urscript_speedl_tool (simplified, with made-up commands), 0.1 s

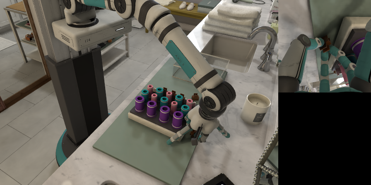R 213 630 558, -4 95 32, -14 -32 94, 16, tips 0 -16 146, 111 -36 131, 10 14 146, -9 13 146, -109 -35 133. Base. Camera 672, 0 62 78, 100 0 0

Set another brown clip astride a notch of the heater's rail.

speedl(in_tool([0.007, -0.002, 0.002, 0.01, 0.00, 0.06]), a=5)
rq_move(255)
set_thumb([0.000, 0.000, 0.000])
set_index([-0.017, 0.007, 0.016])
set_middle([0.000, 0.000, 0.000])
set_ring([0.000, 0.000, 0.000])
set_little([0.027, 0.006, 0.016])
set_base([0.000, 0.000, 0.00])
